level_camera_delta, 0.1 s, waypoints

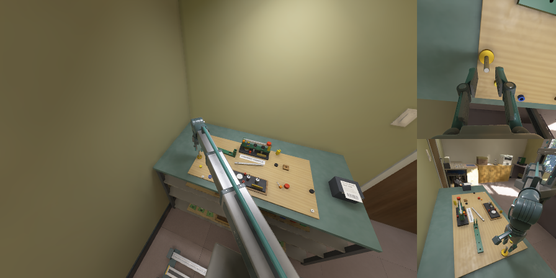R -68 739 681, 0 100 0, 98 0 -20, 30. Base. Camera 844, 0 69 73, 100 0 0

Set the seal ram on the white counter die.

R500534500500500500500 B500500500
